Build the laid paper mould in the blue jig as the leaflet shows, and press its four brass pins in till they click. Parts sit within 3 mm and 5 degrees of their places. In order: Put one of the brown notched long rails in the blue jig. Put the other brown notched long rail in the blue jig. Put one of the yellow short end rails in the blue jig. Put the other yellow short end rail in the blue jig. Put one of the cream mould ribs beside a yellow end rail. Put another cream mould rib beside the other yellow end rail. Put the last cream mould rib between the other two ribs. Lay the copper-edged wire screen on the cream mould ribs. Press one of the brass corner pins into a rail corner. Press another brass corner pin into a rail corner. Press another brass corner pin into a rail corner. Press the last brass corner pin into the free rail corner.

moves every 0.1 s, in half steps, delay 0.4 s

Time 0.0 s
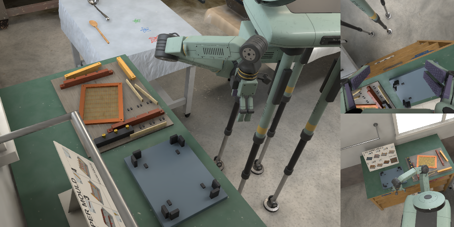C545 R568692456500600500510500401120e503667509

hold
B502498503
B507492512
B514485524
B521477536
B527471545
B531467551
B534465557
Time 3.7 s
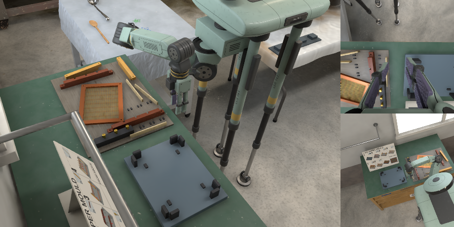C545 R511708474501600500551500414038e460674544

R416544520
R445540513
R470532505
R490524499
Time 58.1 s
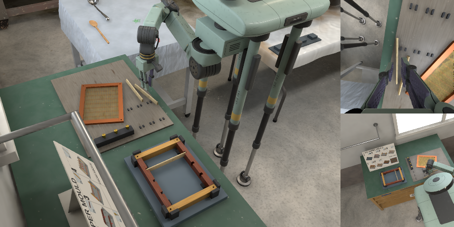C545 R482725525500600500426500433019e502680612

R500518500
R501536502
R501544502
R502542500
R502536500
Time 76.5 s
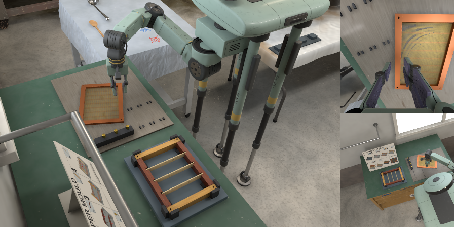C545 R452725515500600500401500485031e484680598

hold
R500518500
R500536500498500500500
R500544500
R500542498
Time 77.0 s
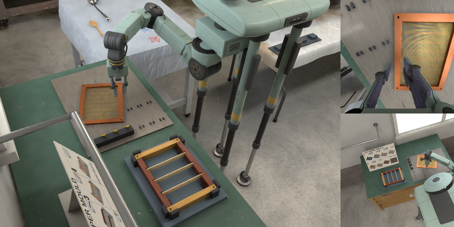C545 R452726515500600501401500486031e483681598

R500538498
R500530500
R500518502
R500510500500500502469
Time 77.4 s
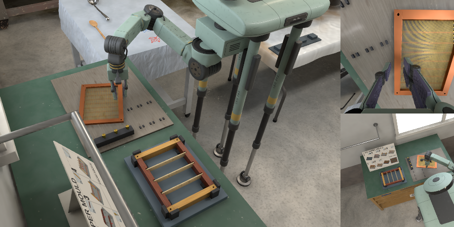C545 R452732515501600500401501486031e483684599

hold
R500502500
hold
R500502500
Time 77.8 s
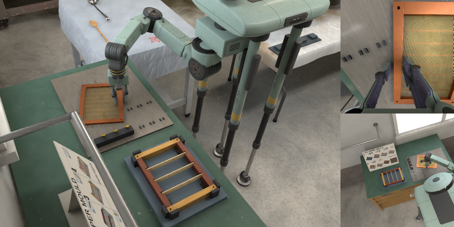C545 R452738515501600500401501486031e483687600

hold
hold
hold
hold
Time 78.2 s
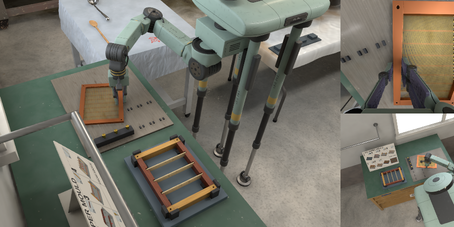C545 R452739515500600500401499486020e483687600

R500484500
R500464500
R500440500
R503422497
R510422486500498500500
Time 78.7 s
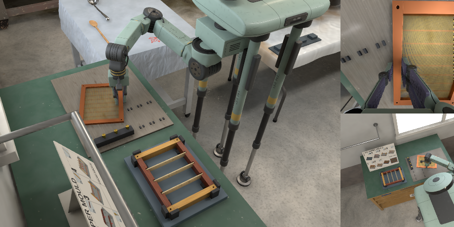C545 R452739515500600500401499486020e483687600

R523436473502496500500
R542462449501494502500
R562482427500492502500
R574496413500488500500
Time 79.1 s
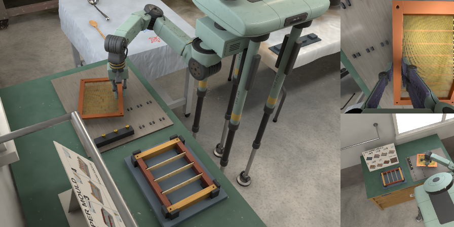C545 R453727515500600500401500486020e484682599

R580498405500488500500
R583500401498488500500
R585500400498488501500e452486405
R585500400498486501500e448500390
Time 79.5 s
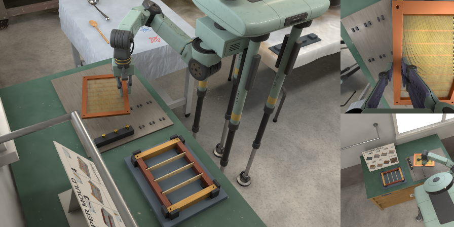C545 R461718504500600500402500482020e480674591

R583500399498486500500e454498381
R581500401498488500500e460506372
R585498400498488500500e472502367
R583498401498488500500e482512361
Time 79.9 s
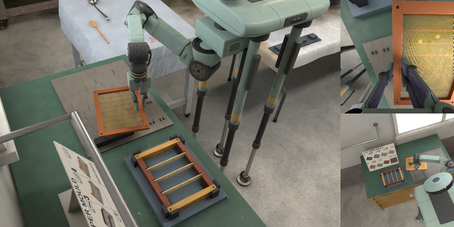C545 R479718484500600501404500473020e471668573

R583498401498488501500e494512360
R583500401498488501500
R582500403498488501500
R580502403498488501500e532500376
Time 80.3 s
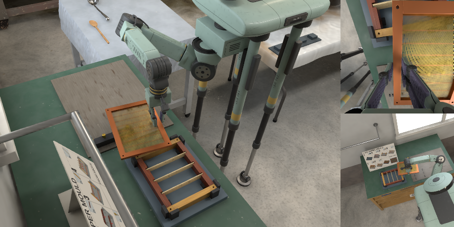C545 R495719465500600501406501465020e462668544

R572506413498488501500e530528384
R557510432498492500500e527528410
R537514454498494500500
R519514476
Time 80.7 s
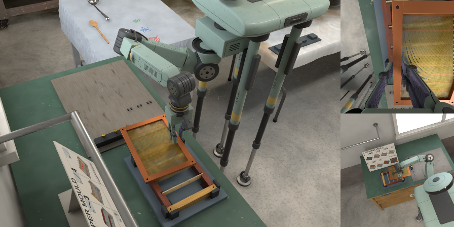C545 R516718441500600501411501455020e465668514

R506514491
R500508498
R498502500498500501500
R498500500
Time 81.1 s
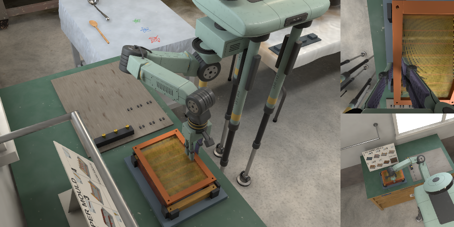C545 R529721426501600501414501449020e471672494

hold
hold
R500506500497500503500
R500512500497502505500
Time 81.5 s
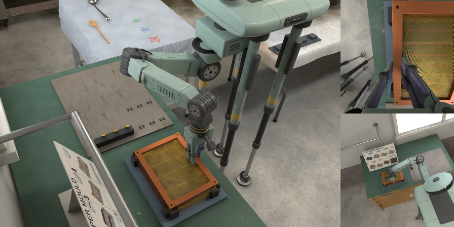C545 R530723425501600500414501449020e472673493

R500516500
R500514500
R500512500
R500508500
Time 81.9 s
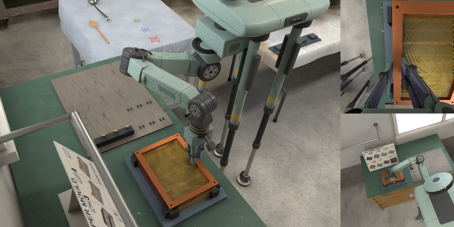C545 R530724425499600499414499449020e471673494

R500504500
R500502500
hold
hold
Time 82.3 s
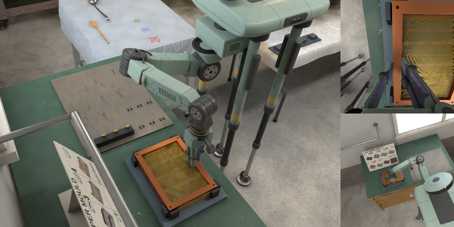C545 R530727425499600499414499450020e471674493

R500500500500500500514
R500500500500500500511
hold
hold
hold
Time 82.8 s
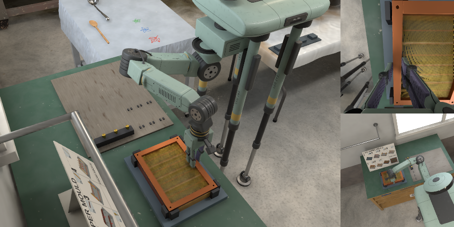C545 R530728425499600499414499450020e471675493

hold
R500492500
R500476500
R490462506500500500494
R478456513
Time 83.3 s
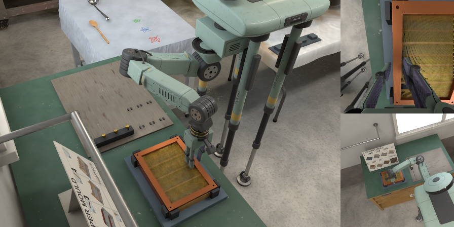C545 R530728425499600499414499450031e471675493

R458464528
R430480546
R410494562
R397500571
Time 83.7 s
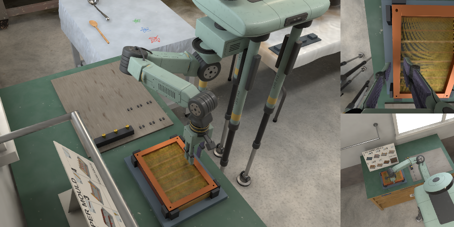C545 R529722426499600499414498450028e471673494

R395500572502500499500
R391500573
R390500575
R390502575e496502613
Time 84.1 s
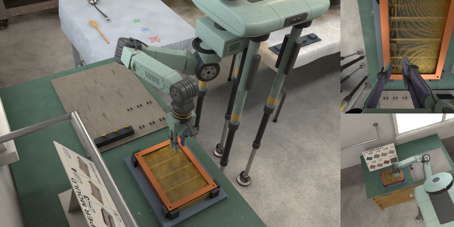C545 R513718437499600499414498450025e465672509

R393504572e504498604
R398506567502500500500e506506588
R413510558e512496573
R435516543e515488555
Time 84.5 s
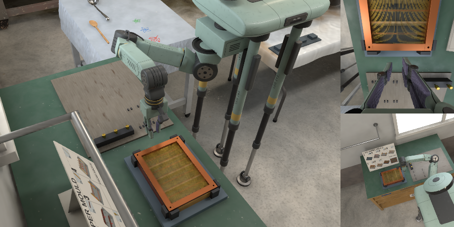C545 R489718452500600499414500450025e459678532

R462518527
R483516510
R495514503
R500508502
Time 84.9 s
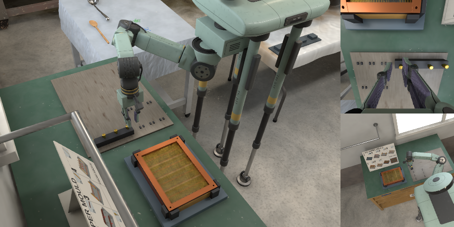C545 R470719464500600499414500450025e460678552

R500504500
hold
hold
hold
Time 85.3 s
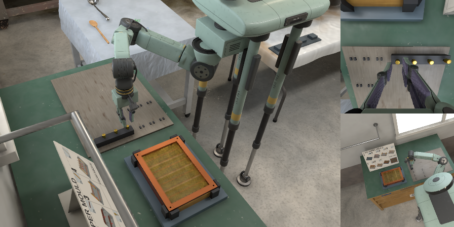C545 R465723468500600500414500450025e461678557

R500510500
R500522500
R500528500
R500526500
R500522500
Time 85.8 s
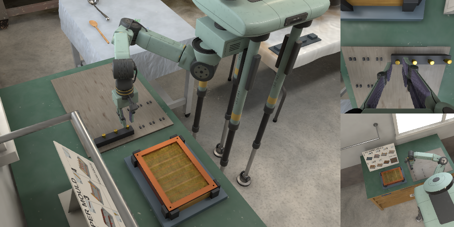C545 R465724468500600500414500450025e461679557

R500518500
R500510500
R500504500500500500475
hold
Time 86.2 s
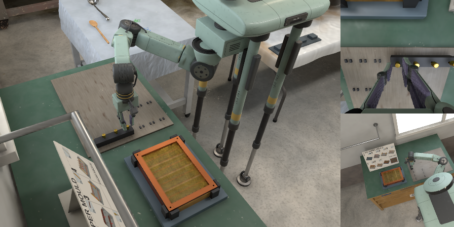C545 R465728468500600500414500450025e460681557

hold
hold
hold
hold
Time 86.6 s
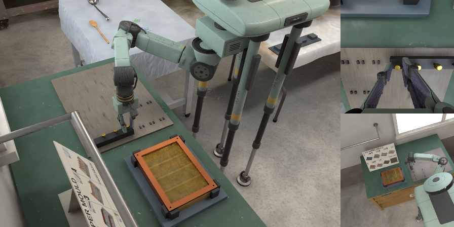C545 R465731468500600500414500450025e460682557

R500498500
R500484500
R500464500
R500440500
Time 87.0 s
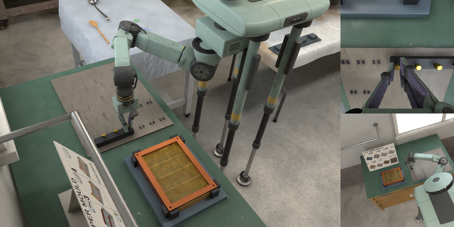C545 R465731468500600500414500450012e460682557

R502424499
R511422497
R525432492
R556456481
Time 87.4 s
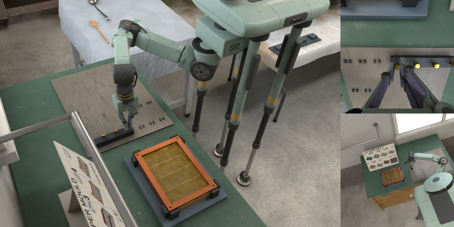C545 R465728468500600500413500450011e460681557

R589478467
R616492457
R632498451
R634504454e499488413
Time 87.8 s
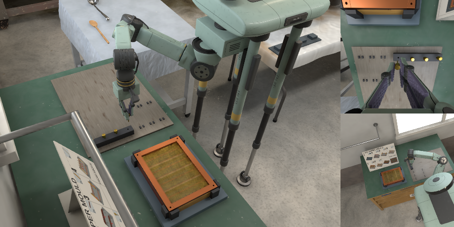C545 R468712467500600500413500450011e462673555

R627508456e497500404
R598512465e498508419
R570514475e494522433
R538516487e491528461
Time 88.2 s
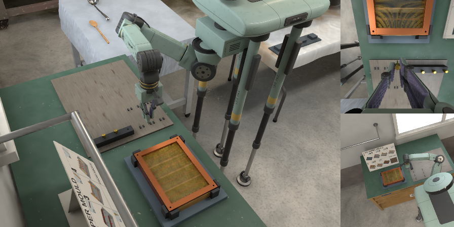C545 R487709460499600500414499450011e464665543

R514514495
R502508499
R500504500
hold
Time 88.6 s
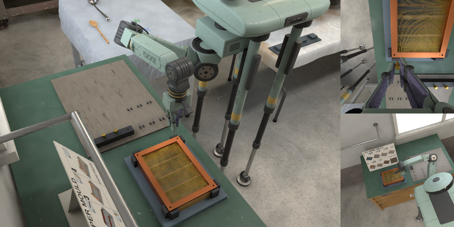C545 R511711452499600500414499450011e464666525

hold
hold
hold
hold
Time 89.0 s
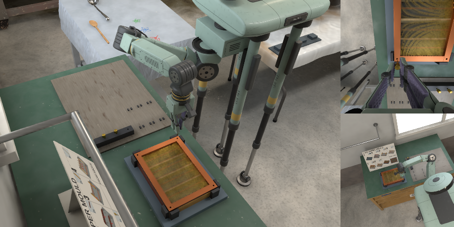C545 R515713451500600500414500450011e463668523

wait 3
R502510500
R502516500501500502500
R500518500
R500514500
R500512500
R500514500
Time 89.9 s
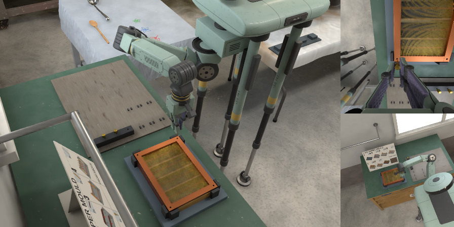C545 R515713451500600500414500450011e463669523

R500518500
R500522500
R500524500
R500524500
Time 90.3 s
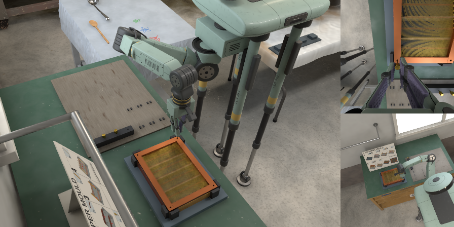C545 R515717451499600501414499450011e463669523

R500526500
R500526500
R500526500
R500524500
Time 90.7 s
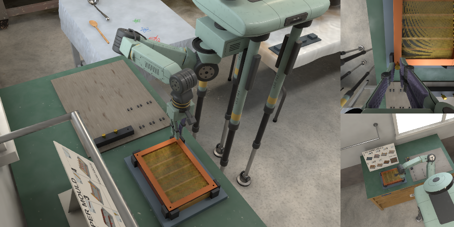C545 R515721451499600501414499450011e462671523

R500518500
hold
R500508500
R500500502
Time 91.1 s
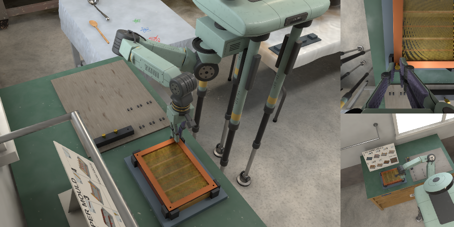C545 R515725451499600500414499450011e461673523

R500498502
hold
R500498500
hold
